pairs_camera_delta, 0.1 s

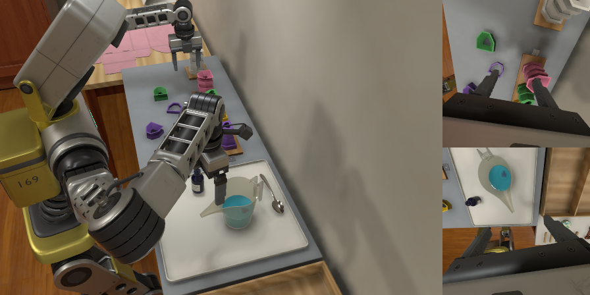R -31 77 903, -1 72 70, 46 62 -63, 110. L -125 -300 1446, 0 71 70, 97 -18 18, 72. Base. Camera 1806, 1 -72 -70

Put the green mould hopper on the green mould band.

R: position x=+0 y=+0 z=+0 | L: position x=-52 y=+5 z=+9 rotation rx=-0.5 ry=+0.2 rz=+0.9 | base forward=+0 left=+0 turn_left=+0.0
